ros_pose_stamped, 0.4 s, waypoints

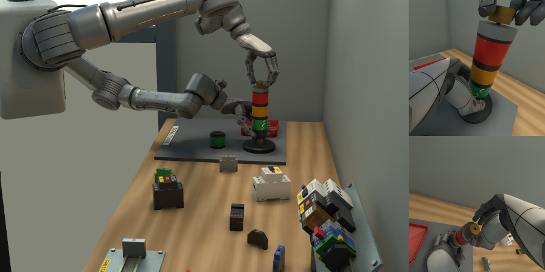R 729 -73 232, 1 2 -100, 57 -82 -1, 35, tips 14 25 134, 25 76 135, 6 76 135, -11 77 132. L 727 -72 67, 23 -66 -72, -94 -33 0, 41, tips 14 -23 134, 25 -79 135, 7 -81 135, -11 -74 131. Base. Camera -206 -1614 656, 41 85 -32, 90 -44 -1
right_pose: {position: {x: 0.7289, y: -0.0732, z: 0.2317}, orientation: {x: -0.955, y: -0.296, z: -0.006, w: 0.006}}
right_gripper: {position: 0.0346}
right_thumb: {thumb_x: 0.0145, thumb_y: 0.0254, thumb_z: 0.1338}
right_index: {index_x: 0.0249, index_y: 0.0764, index_z: 0.1355}
right_middle: {middle_x: 0.0064, middle_y: 0.0760, middle_z: 0.1352}
right_ring: {ring_x: -0.0110, ring_y: 0.0771, ring_z: 0.1316}
left_pose: {position: {x: 0.7268, y: -0.0719, z: 0.0670}, orientation: {x: 0.757, y: -0.535, z: 0.308, w: 0.217}}
left_gripper: {position: 0.0408}
left_thumb: {thumb_x: 0.0141, thumb_y: -0.0232, thumb_z: 0.1338}
left_index: {index_x: 0.0252, index_y: -0.0789, index_z: 0.1353}
left_middle: {middle_x: 0.0066, middle_y: -0.0814, middle_z: 0.1353}
left_ring: {ring_x: -0.0110, ring_y: -0.0738, ring_z: 0.1313}
base: {forward: 0.0000, left: 0.0000, turn_left: 0.000}

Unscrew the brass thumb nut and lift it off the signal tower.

right_pose: {position: {x: 0.7287, y: -0.0717, z: 0.2307}, orientation: {x: -0.997, y: 0.072, z: -0.001, w: 0.000}}
right_gripper: {position: 0.0348}
right_thumb: {thumb_x: 0.0143, thumb_y: 0.0255, thumb_z: 0.1338}
right_middle: {middle_x: 0.0064, middle_y: 0.0758, middle_z: 0.1352}
left_pose: {position: {x: 0.7267, y: -0.0714, z: 0.0606}, orientation: {x: 0.758, y: -0.534, z: 0.306, w: 0.216}}
left_gripper: {position: 0.0262}
left_thumb: {thumb_x: 0.0191, thumb_y: -0.0621, thumb_z: 0.1197}
left_index: {index_x: 0.0224, index_y: -0.0525, index_z: 0.1273}
left_middle: {middle_x: 0.0065, middle_y: -0.0662, middle_z: 0.1311}
left_ring: {ring_x: -0.0111, ring_y: -0.0742, ring_z: 0.1313}
